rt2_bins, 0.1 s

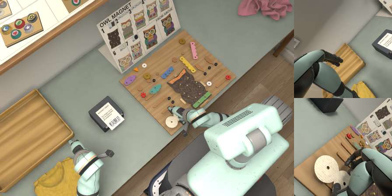R 315 -94 31, 0 0 -100, 100 0 0, 30, tips 13 10 91, 13 68 92, 6 37 62. L 401 335 290, 0 0 -100, -100 0 0, 81, tips 13 10 103, 18 -89 104, 3 -90 105. Base. Camera 76 344 1431, 27 -27 -93, -67 -74 2

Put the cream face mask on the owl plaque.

0 128 128 124 128 128 128 162 128 128 128 128 128 128 128 128 128 128 128 128 128 128 128 0 128 128 128 128 128 128 128 128 128 128 128 128
